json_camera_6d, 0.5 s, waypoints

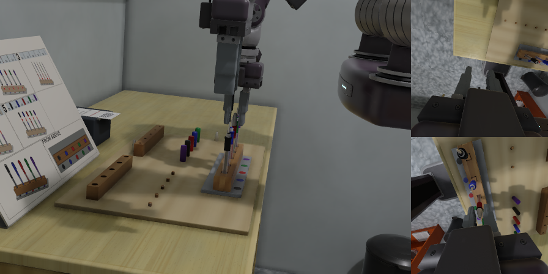R 62 -39 1097, -9 96 25, -97 -14 21, 19. L 31 -79 760, -8 96 25, 17 -24 96, 34. Base. Camera 369, 9 -96 -25
{"right": {"position": [0.062, -0.039, 1.097], "rotation": [-0.235, 0.229, -0.945, -0.968, -0.141, 0.207], "gripper": 0.019}, "left": {"position": [0.031, -0.079, 0.760], "rotation": [-0.982, -0.122, 0.142, 0.168, -0.237, 0.957], "gripper": 0.034}, "base": [0.000, 0.000, 0.000]}

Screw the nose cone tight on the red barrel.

{"right": {"position": [0.063, -0.039, 1.097], "rotation": [0.769, 0.227, -0.597, -0.633, 0.147, -0.760], "gripper": 0.019}, "left": {"position": [0.031, -0.079, 0.760], "rotation": [-0.982, -0.122, 0.142, 0.168, -0.237, 0.957], "gripper": 0.034}, "base": [0.000, 0.000, 0.000]}
